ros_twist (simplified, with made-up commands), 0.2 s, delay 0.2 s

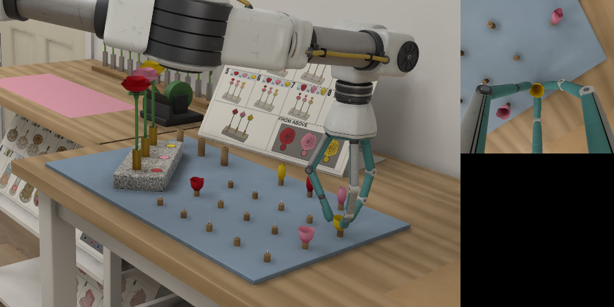R 608 -505 44, 0 0 -100, 41 -91 0, 25, tips 0 -19 199, 16 10 199, -16 10 199. Base. Camera -320 -1257 515, 64 71 -30, 76 -65 5

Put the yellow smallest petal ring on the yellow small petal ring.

twist: {linear: {x: 0.001, y: 0.002, z: 0.007}, angular: {x: 0.00, y: 0.00, z: 0.00}}
gripper: {position: 0.020}
thumb: {thumb_x: 0.000, thumb_y: 0.000, thumb_z: 0.000}
index: {index_x: -0.005, index_y: -0.002, index_z: -0.001}
middle: {middle_x: 0.006, middle_y: -0.002, middle_z: -0.004}
cmd_vel: {linear: {x: 0.000, y: 0.000}, angular: {z: 0.00}}
